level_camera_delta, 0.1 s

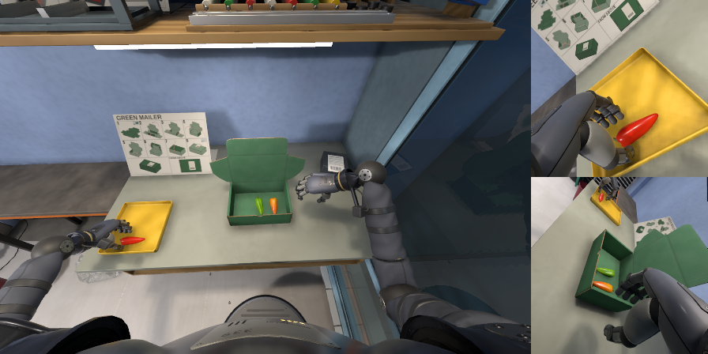R 162 539 351, -5 98 19, -97 -9 21, 50, tips 15 14 124, 21 79 125, 4 80 125, -13 80 122, -27 82 109. L -539 668 254, 0 100 0, 6 0 -100, 45, tips 15 -17 124, 21 -77 125, 4 -77 125, -13 -77 122, -27 -80 109. Base. Head 0 50. Camera 703, 0 77 64, 100 0 0

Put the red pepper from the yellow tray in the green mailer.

R500500500500500500501t500500500i500500500m500500500r500500500l500499500 L500518500500500500501t500500500i501500500m500500500r500500500l500500500 B500500500
